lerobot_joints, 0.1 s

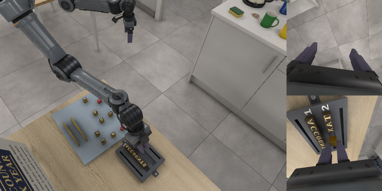R joints 28 23 44 62 17 -76 -7, 471 -736 78, 24 -25 -94, 86 51 8, 19. L joints 27 -12 -22 72 1 -102 23, 546 17 75, 0 0 -100, 0 100 0, 94. Torso joints 527. Base. Camera 329 -1063 932, 19 56 -80, 97 -23 7
{"right_j1.pos": 27.9, "right_j2.pos": 22.6, "right_j3.pos": 44.4, "right_j4.pos": 62.2, "right_j5.pos": 17.3, "right_j6.pos": -76.3, "right_j7.pos": -6.6, "right_grip.pos": 20, "left_j1.pos": 27.3, "left_j2.pos": -11.6, "left_j3.pos": -21.9, "left_j4.pos": 72.3, "left_j5.pos": 1.3, "left_j6.pos": -101.8, "left_j7.pos": 23.3, "left_grip.pos": 100, "t1.pos": 526.7, "forward.pos": 0.0, "left.pos": 0.0, "turn_left.pos": 0.0}

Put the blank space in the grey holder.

{"right_j1.pos": 28.0, "right_j2.pos": 22.2, "right_j3.pos": 45.3, "right_j4.pos": 60.3, "right_j5.pos": 16.5, "right_j6.pos": -73.7, "right_j7.pos": -6.7, "right_grip.pos": 12, "left_j1.pos": 27.5, "left_j2.pos": -11.7, "left_j3.pos": -21.8, "left_j4.pos": 72.0, "left_j5.pos": 1.3, "left_j6.pos": -101.7, "left_j7.pos": 23.3, "left_grip.pos": 100, "t1.pos": 526.7, "forward.pos": 0.2, "left.pos": 0.1, "turn_left.pos": 0.0}
